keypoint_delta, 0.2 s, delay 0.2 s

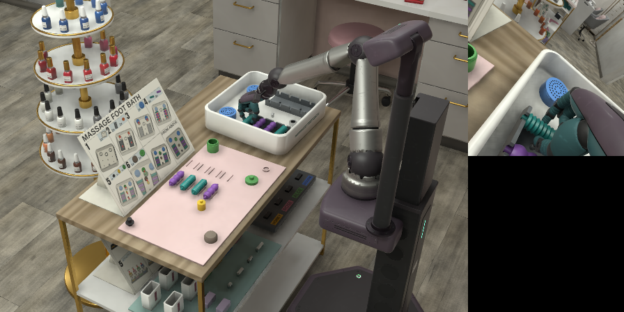R 57 1416 2126, 1 100 1, -84 0 54, 10, tips 16 31 124, 16 66 125, 6 45 62, -10 43 56, -22 42 51. Base. Camera 1474, 0 60 80, 100 0 0

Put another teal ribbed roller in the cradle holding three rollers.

R501500501503500497495500502t500498500i500502500m500500500r500500500l501500500 B500500500
